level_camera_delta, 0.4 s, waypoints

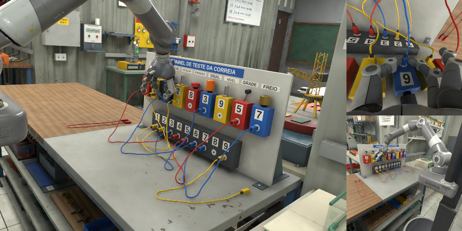R -27 247 1225, 6 93 36, -75 -20 63, 14, tips 0 -18 175, 30 94 176, 0 20 177, -30 95 176. Base. Camera 467, 2 27 96, 100 -9 0

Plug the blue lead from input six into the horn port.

R485445487500501500504t500495501i500514493m500500500r500514493 B500500500
